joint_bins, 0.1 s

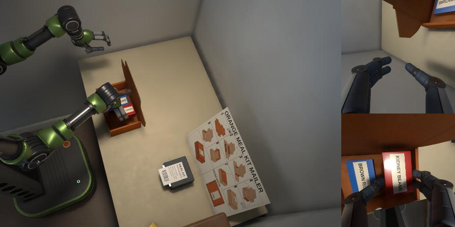R joints -23 6 83 20 -70 106, 517 -48 887, 20 -26 -94, -4 -97 26, 53, tips 0 -35 145, 12 36 146, -12 35 146. L joints 3 -3 114 1 -105 -6, 544 234 1032, 72 -4 -70, -70 3 -72, 29, tips 0 24 145, 12 -23 147, -12 -23 147. Torso joints 786. Base. Camera 406 -577 2106, 24 33 -91, 91 -40 10

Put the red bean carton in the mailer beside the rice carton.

128 130 118 129 136 125 77 128 128 128 128 128 128 128 128 128 128 128 128 128 128 128 60 128 128 128 128 128 128 128 128 128 128 128 128 128
